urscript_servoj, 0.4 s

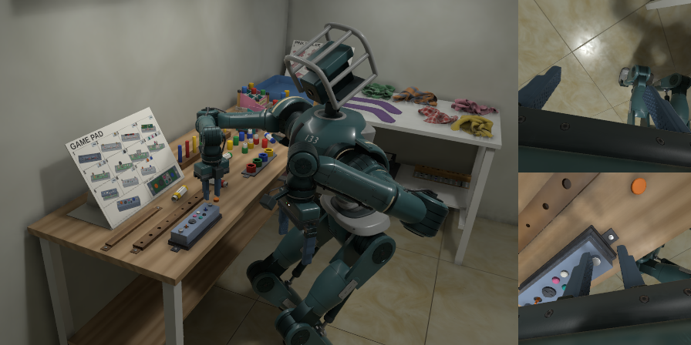R joints 80 36 -76 117 -93 101 151, 381 -112 79, -1 0 -100, -95 -32 1, 34. L joints 149 80 -122 105 -74 113 -155, 352 432 237, 0 0 -100, 0 -100 0, 110. Torso joints 254. Base. Camera 775 1193 838, -35 -82 -44, -93 37 5
servoj([1.4016, 0.6342, -1.3218, 2.0408, -1.6219, 1.7680, 2.6346]) # right
rq_move(177) # right
servoj([2.5963, 1.3985, -2.1306, 1.8285, -1.2922, 1.9676, -2.7026]) # left
rq_move(0) # left
set_torso([0.254])
set_base([0.000, 0.000, 0.0000])

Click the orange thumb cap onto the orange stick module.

servoj([1.3719, 0.8297, -1.3370, 2.1957, -1.6305, 1.7231, 1.9890]) # right
servoj([2.5958, 1.3996, -2.1309, 1.8298, -1.2931, 1.9669, -2.7023]) # left
